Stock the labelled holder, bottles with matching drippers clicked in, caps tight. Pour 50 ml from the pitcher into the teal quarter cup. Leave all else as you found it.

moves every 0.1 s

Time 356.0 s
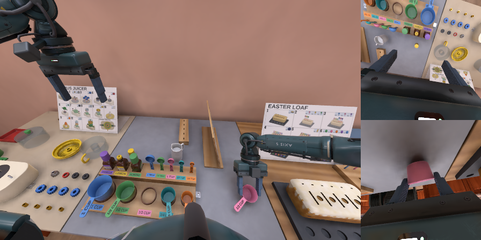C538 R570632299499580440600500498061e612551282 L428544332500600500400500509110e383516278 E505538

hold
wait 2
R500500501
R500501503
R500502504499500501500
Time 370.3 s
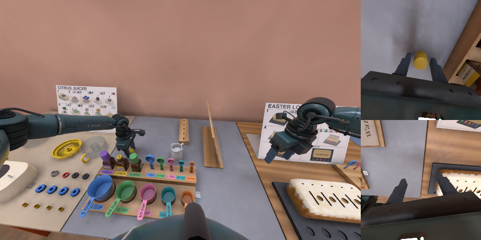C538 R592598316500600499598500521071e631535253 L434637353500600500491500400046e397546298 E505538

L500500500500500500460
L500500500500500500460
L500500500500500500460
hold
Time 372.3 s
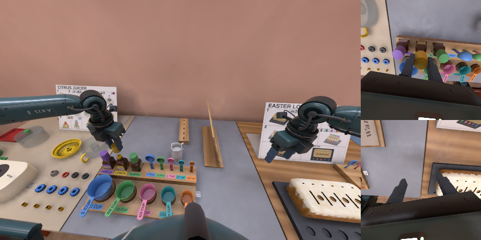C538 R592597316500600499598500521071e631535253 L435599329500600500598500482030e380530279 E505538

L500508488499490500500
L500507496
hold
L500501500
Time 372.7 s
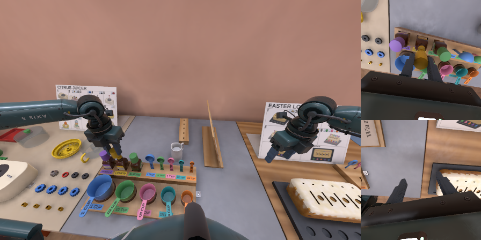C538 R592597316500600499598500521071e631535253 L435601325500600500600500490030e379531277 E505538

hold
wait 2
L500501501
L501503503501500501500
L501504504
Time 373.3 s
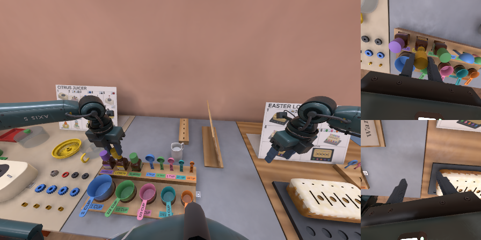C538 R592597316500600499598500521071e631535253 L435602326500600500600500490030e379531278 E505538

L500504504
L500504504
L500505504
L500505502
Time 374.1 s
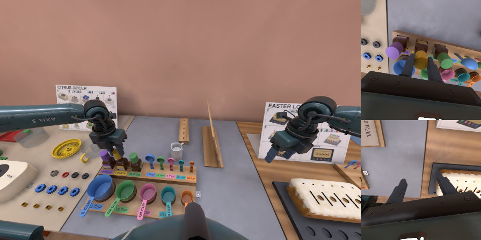C538 R592597316500600499598500521071e631535253 L435607328499600500600501490030e380532280 E505538

L500505500
L500504500
L500503500
L500503500
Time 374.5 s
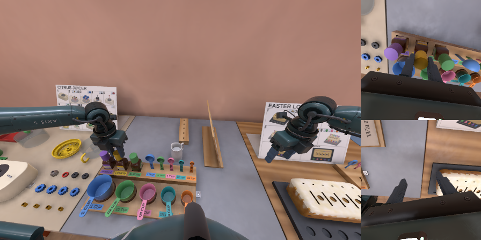C538 R592597316500600499598500521071e631535253 L435608328500600500600501490030e380533280 E505538

L500503500e501496501
L500504500e501496501
L500505500e500502501
L500506500e500503501
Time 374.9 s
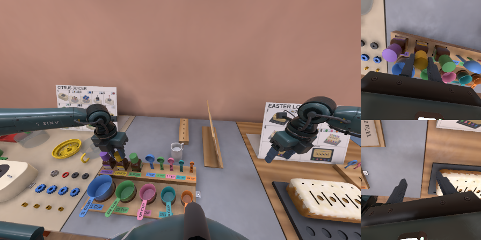C538 R592598316500600499598500521071e631535253 L435611328500600500600501490030e381533281 E505538

L500506500
R500500500 L500500500
hold
hold
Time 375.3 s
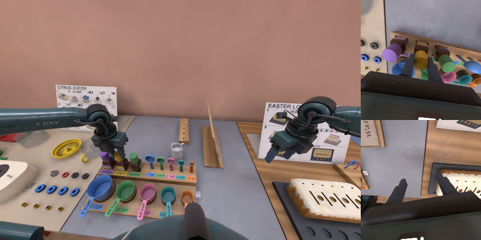C538 R592598316500600499598500521071e631535253 L435610328500600500600500490030e381533281 E505538

hold
hold
hold
L500500500500506500500
L500501500500523500500
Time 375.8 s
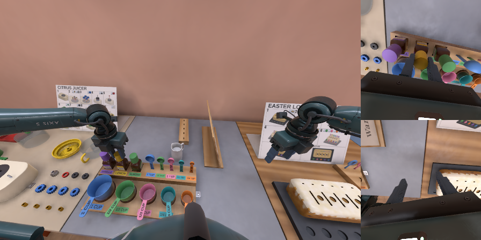C538 R592597316500600499598500521071e631535253 L435610328500600501599501487030e381533281 E505538

L500502500500540500500
L499503500500547500500
L499503500500548500500
L499502500500548500500
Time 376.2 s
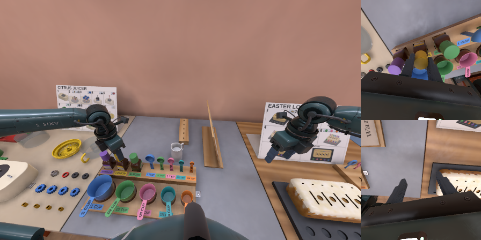C538 R592598316500600499598500521071e631535253 L435610328500600501572501431030e380534281 E505538

L500502500500549501500
L500502500500549501500
L500502500500548500500
L499502500499548500500
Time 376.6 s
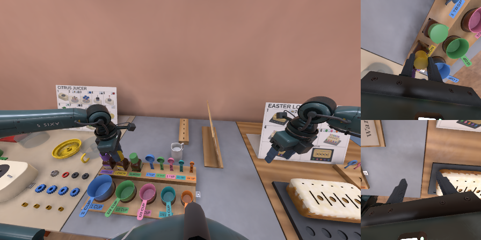C538 R592598316500600499598500521071e631535253 L435610328499600501510501400030e380535280 E505538

L499502500499549500500
L500502500500549500500
L500503499500548500500
L500502499500548500500
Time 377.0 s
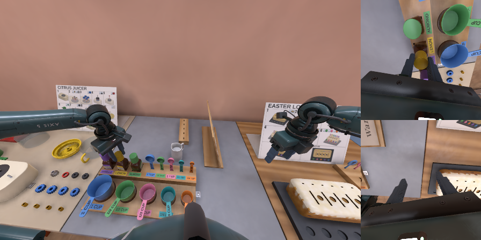C538 R592598316500600499598500521071e631535253 L435611328499600501442501418030e380536280 E505538

L500502499499549500500
L500502500499549500500
L500502499499548500500
L500502499499548500500
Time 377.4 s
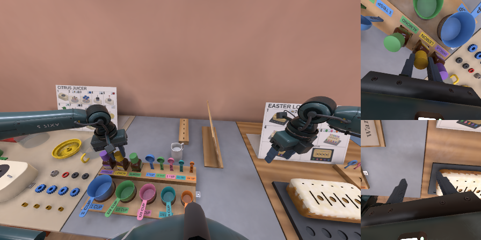C538 R592598316500600499598500521071e631535253 L435611328500600501403500476030e380536280 E505538

L500503499499549500500
L500503499499549500500
L500502499499548500500
L500502499499543500500
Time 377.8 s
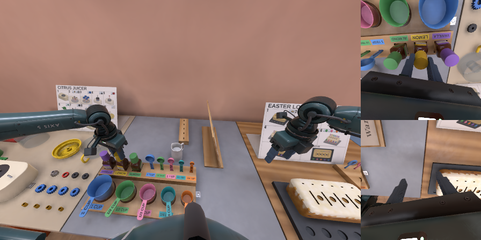C538 R592598316500600499598500521071e631535253 L435611328500600501411499545030e380537280 E505538

L500502499499525500500
hold
hold
L500502499499500500510
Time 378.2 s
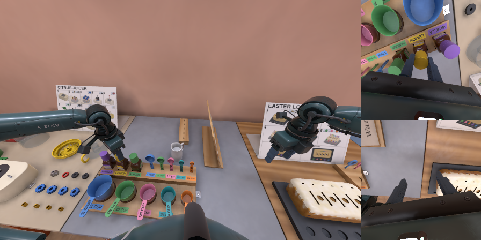C538 R592598316500600499598500521071e631535253 L435611328500600501423499564030e380537280 E505538

hold
hold
hold
hold
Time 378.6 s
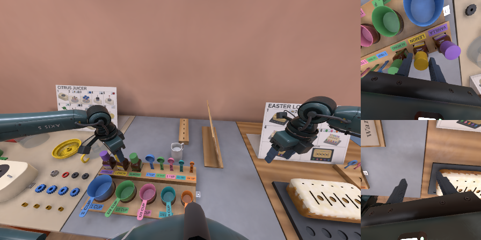C538 R592597316500600499598500521071e631535253 L435611328500600500423499564040e380538280 E505538

L500500500500486500500
L500500500500467500500
L499500500501456501500
L499500500501453501500
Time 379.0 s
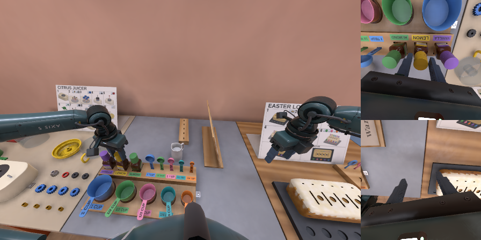C538 R592597316500600499598500521071e631535253 L435611328499600501402499521040e380538280 E505538

L500500500500452500500
L500500500500452499500
L500500500500452500500
L500500500501453500500
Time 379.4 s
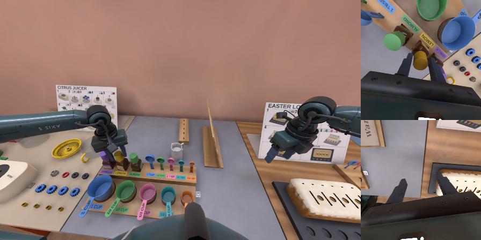C538 R592597316500600499598500521071e631535253 L435611328499600500412500452040e379539280 E505538

L500500500501453500500
L500500500500453500500
L500500500500452500500
L500500500501452500500
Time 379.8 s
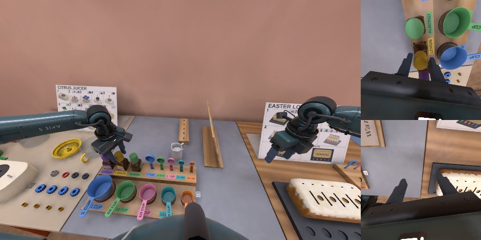C538 R592598316500600499598500521071e631535253 L435611328499600501463500407040e379540279 E505538

L500500500501453500500
L500500500500453500500
L500500500500452500500
L500500500500452500500
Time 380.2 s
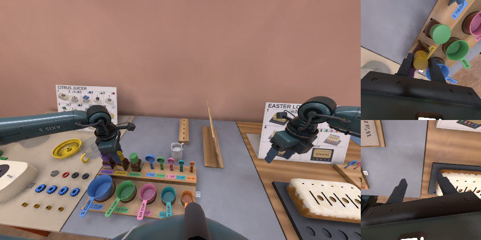C538 R592598316500600499598500521071e631535253 L435611328499600501532501405040e379541279 E505538

L500500500501453500500
L500500500501453500500
L500501499500452500500
L500500500500452500500
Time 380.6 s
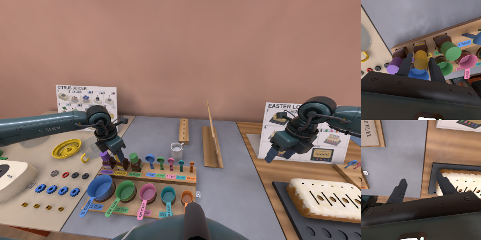C538 R592597316500600499598500521071e631535253 L435611328500600501586501448040e379542279 E505538

L500500500500453500500
L500500500500453500500
L500500500501452500500
L500500500501452500500
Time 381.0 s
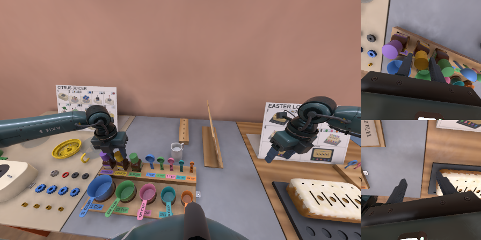C538 R592598316500600499598500521071e631535253 L435611328500600501599500516040e379543279 E505538

L500500500500453500500
L500500500500453500500
L501500500500453500500
L500500500500452501500
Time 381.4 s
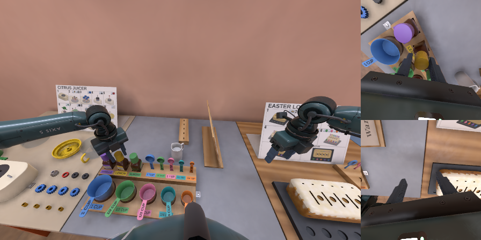C538 R592597316500600499598500521071e631535253 L435611328500600501566500575040e379544278 E505538

L500500500500452501500
L500500500501453500500
L500500500501453500500
L500500500500452500500
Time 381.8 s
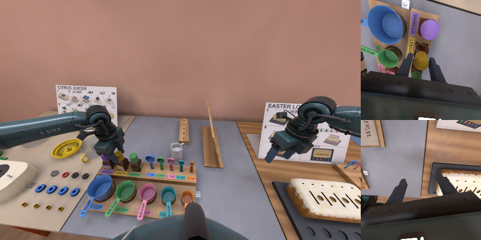C538 R592597316500600499598500521071e631535253 L435611328499600501502499600040e379545278 E505538

L500501500500463500500
L500502500500482500500
L500502500500495500460
hold
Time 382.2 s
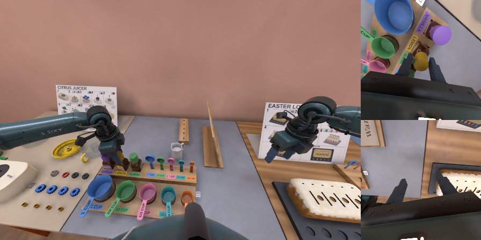C538 R592597316500600499598500521071e631535253 L435612328499600501476499597035e379546278 E505538

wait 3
L500501500
L500502500
L500503500
hold
hold
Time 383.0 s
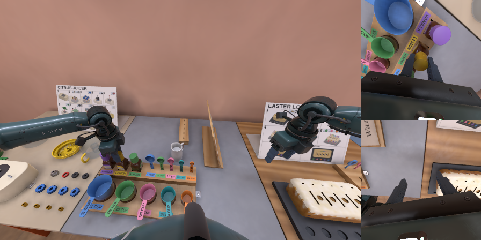C538 R592598316500600499598500521071e631535253 L435612328499600501477499597030e379546279 E505538

L500503500500511500500
L500502500500530500500
L500502500500544500500
L500502499500549500500
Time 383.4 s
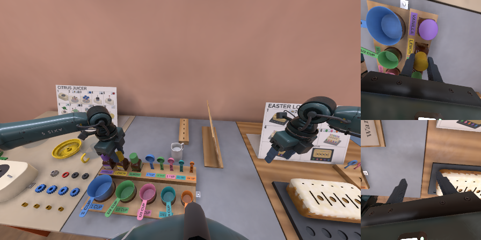C538 R592598316500600499598500521071e631535253 L435612328499600501522499598030e379546278 E505538

L500502499499550500500
L500502499499550500500
L500502499499549500500
L500503499499549500500
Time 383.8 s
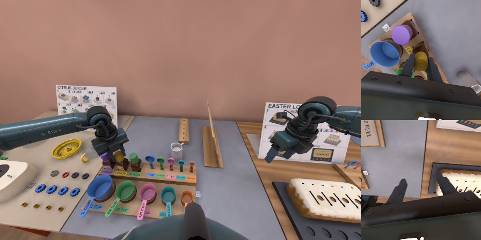C538 R592598316500600499598500521071e631535253 L435612328499600502581500559030e379547278 E505538

L500503499499550500500
L500502498498550500500
L500503498498550500500
L500503498499549500500
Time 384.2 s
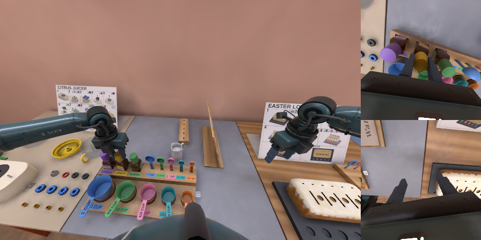C538 R592598316500600499598500521071e631535253 L435612328500600502600500491030e379547278 E505538

L499503498499549501500
L499503498498550501500
L499503498498550501500
L499503498498550501500
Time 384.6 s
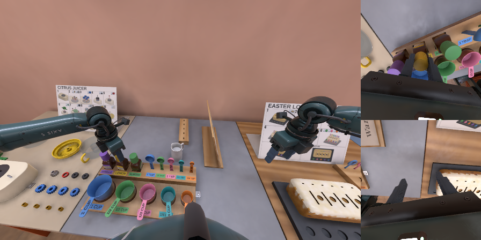C538 R592598316500600499598500521071e631535253 L435612328500600502569501428030e379547278 E505538

L499502498499549501500
L498503499499549501500
L498503499499550501500
L498503499499550501500
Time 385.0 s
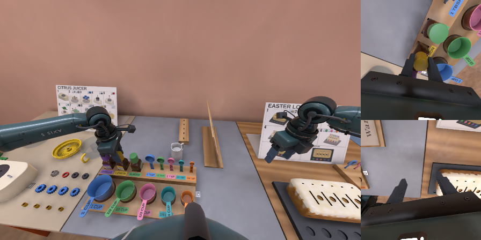C538 R592598316500600499598500521071e631535253 L435612328501600501504501400030e378547278 E505538

L498502499499549502500
L498503499499549502500
L498503499499550502500
L498503500499550501500
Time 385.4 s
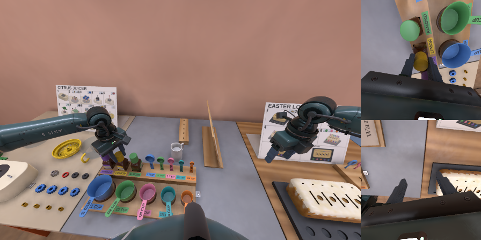C538 R592598316500600499598500521071e631535253 L435612328500600501437501422030e379548278 E505538

L498502500500549501500
L499503500500549501500
L499503500500550501500
L499503500500550501500
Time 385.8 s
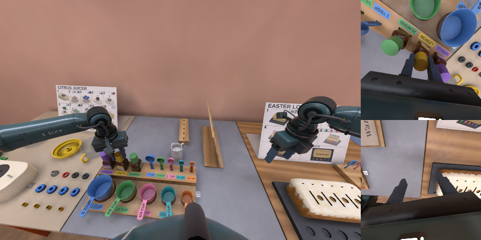C538 R592597316500600499598500521071e631535253 L435612328500600501402500483030e379548278 E505538

L499502500500550501500
L499502500500549501500
L499503500500549501500
L499503500500535501500
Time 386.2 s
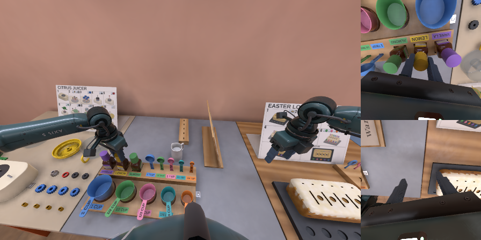C538 R592597316500600499598500521071e631535253 L435612328500600501413499550030e379548278 E505538

L499503500500516500500
hold
hold
L500502500500501501510
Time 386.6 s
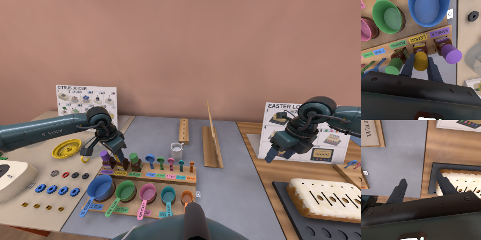C538 R592598316500600499598500521071e631535253 L435613328500600501417500556030e379548278 E505538

hold
hold
hold
L500500500500499500500
L500500500500485500500
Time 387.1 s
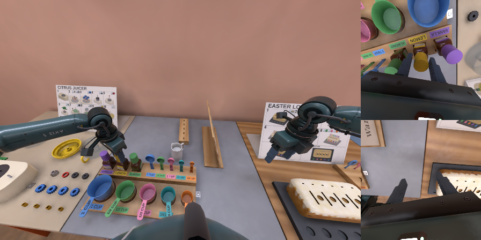C538 R592597316500600499598500521071e631535253 L435613328499600501417499556040e379548278 E505538

L500500500501467500500
L499500500501455500500
L499500500500452500500
L500500500500452500500
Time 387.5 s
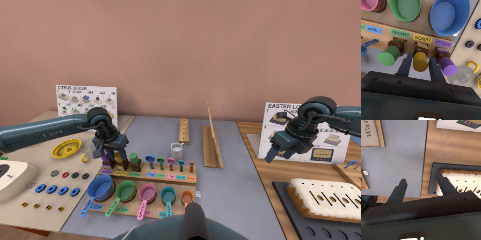C538 R592597316500600499598500521071e631535253 L435613328499600501400499501040e379549278 E505538

L501500500501452500500
L500500500501452500500
L500501500500451500500
L500500501500451500500
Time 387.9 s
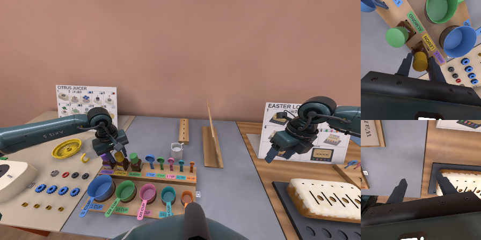C538 R592597316500600499598500521071e631535253 L435613328499600501424500435040e379550278 E505538

L500500501501452500500
L500500500501452500500
L500500499501452500500
L500500500500452500500
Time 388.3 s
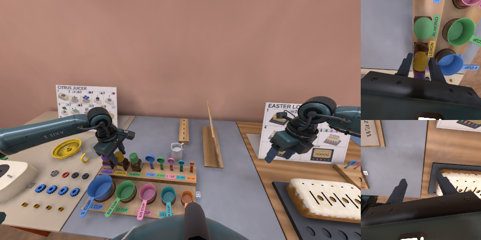C538 R592597316500600499598500521071e631535253 L435613328499600501484501401040e379551278 E505538

L500501500500452500500
L500500500501451500500
L500500500501451500500
L500500500500452500500
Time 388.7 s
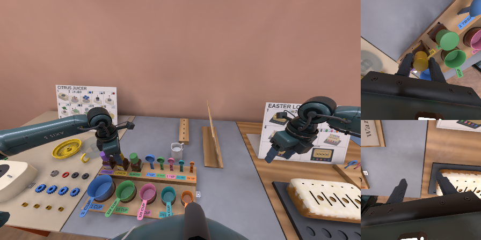C538 R592597316500600499598500521071e631535253 L435613328499600501553501415040e379552277 E505538

L500500500500452500500
L500500500501452500500
L500500500501452500500
L500500500500452500500
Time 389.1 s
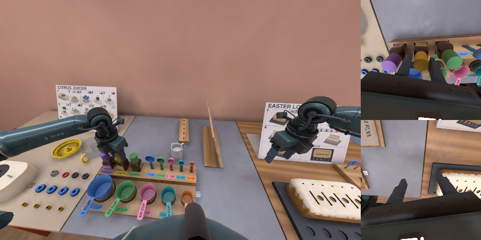C538 R592597316500600499598500521071e631535253 L435613328500600501595501470040e379553277 E505538

L500500500500451500500
L500500500501451500500
L500500500501452500500
L500500500500452500500
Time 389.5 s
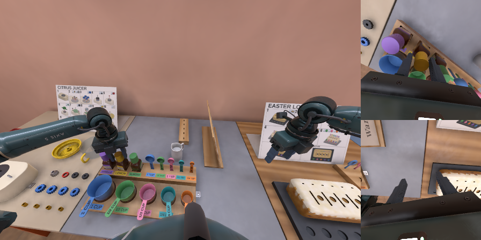C538 R592597316500600499598500521071e631535253 L435613328500600501592500540040e379554277 E505538

L500500500500461500500
L500502500500479500500
L500502500500494500460
L500501500
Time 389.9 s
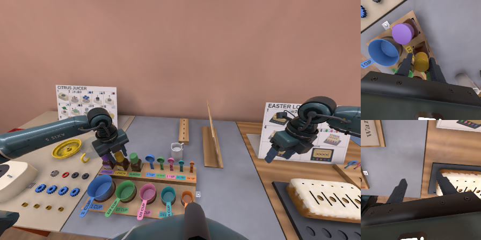C538 R592597316500600499598500521071e631535253 L435614328500600501571500570038e379555277 E505538

hold
hold
L499501500
L499502500
L499503500
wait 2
